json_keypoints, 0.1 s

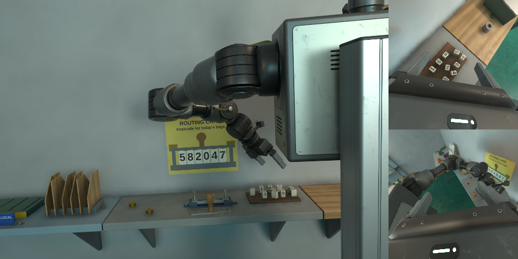R 321 36 529, 7 95 -29, 98 -13 -18, 110. L 563 136 139, 29 -58 -76, -83 -54 9, 110. Base. Camera -656 280 451, 98 12 -13, 11 -99 -7
{"right": {"points": [313.0, -78.1, 563.6, 257.9, 44.6, 540.1, 384.8, 28.2, 517.1]}, "left": {"points": [527.7, 205.2, 230.2, 508.9, 100.8, 144.4, 617.3, 171.6, 132.9]}, "base": [0.0, 0.0, 0.000]}

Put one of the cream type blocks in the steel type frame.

{"right": {"points": [312.7, -77.7, 563.6, 257.5, 44.9, 540.1, 384.4, 28.7, 517.0]}, "left": {"points": [533.1, 177.9, 226.9, 505.3, 83.8, 131.9, 620.7, 143.6, 128.0]}}
